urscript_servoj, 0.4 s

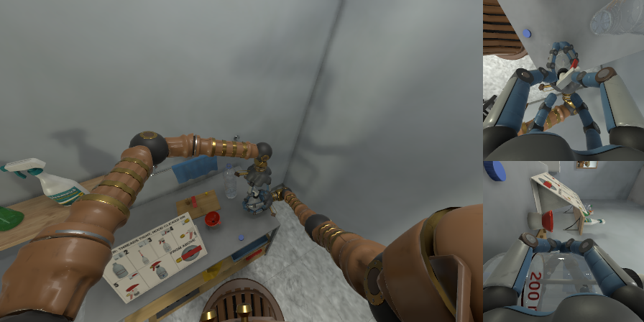R joints 34 30 -54 33 113 -99 -80, 579 -97 133, -16 99 1, 69 11 71, 4, tips 0 -18 174, 5 -4 173, -5 6 173, -20 2 171. L joints 3 81 -106 88 81 -74 -49, 589 -165 284, 0 2 -100, 72 70 1, 50, tips 0 35 179, 35 0 179, 0 -35 179, -35 0 179. Torso joints 575. Base. Camera 118 -14 1039, 67 -9 -74, -14 -99 0
servoj([0.5863, 0.5176, -0.9356, 0.5831, 1.9777, -1.7290, -1.4026]) # right
rq_move(250) # right
set_thumb([0.000, -0.018, 0.174]) # right
set_index([0.005, -0.004, 0.173]) # right
set_middle([-0.005, 0.006, 0.173]) # right
set_ring([-0.020, 0.002, 0.171]) # right
servoj([0.0518, 1.4163, -1.8557, 1.5290, 1.4135, -1.2976, -0.8490]) # left
rq_move(190) # left
set_thumb([0.000, 0.035, 0.179]) # left
set_index([0.035, 0.000, 0.179]) # left
set_middle([0.000, -0.035, 0.179]) # left
set_ring([-0.035, 0.000, 0.179]) # left
set_torso([0.575])
set_base([0.000, 0.000, 0.0000])

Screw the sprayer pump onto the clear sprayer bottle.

servoj([0.5985, 0.5124, -0.9395, 0.6034, 1.9699, -1.7246, -1.3908]) # right
rq_move(255) # right
set_thumb([0.000, -0.008, 0.168]) # right
set_index([-0.013, 0.000, 0.161]) # right
set_middle([0.000, -0.013, 0.160]) # right
set_ring([-0.009, 0.000, 0.166]) # right
servoj([0.0576, 1.3921, -1.8299, 1.5329, 1.3833, -1.3258, -0.1673]) # left
set_torso([0.574])
set_base([0.000, 0.000, -0.0003])
